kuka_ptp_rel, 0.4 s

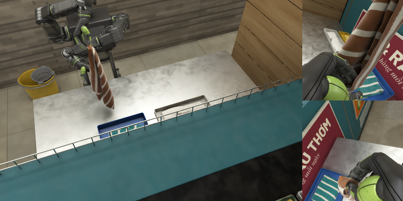R joints 144 8 -101 62 -82 106 -29, 521 -63 1358, 64 31 -71, 8 -94 -34, 0, tips 16 46 121, 21 61 125, 4 59 125, -13 54 122, -28 56 110. L joints 112 -17 -101 81 -124 115 9, 515 -110 1111, 87 -15 -47, -17 -98 0, 25, tips 15 -27 125, 21 -66 125, 4 -67 126, -12 -68 122, -28 -69 110. Torso joints 383. Base. Camera 1592 -105 2164, -61 20 -77, 34 94 -2

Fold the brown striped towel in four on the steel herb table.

R: PTP_REL {A1 -0.04, A2 0.03, A3 -0.01, A4 0.12, A5 0.00, A6 -0.04, A7 0.10}
L: PTP_REL {A1 -1.27, A2 -1.52, A3 0.20, A4 -4.23, A5 -2.02, A6 -1.13, A7 -2.50}
L: GRIP(25.1)
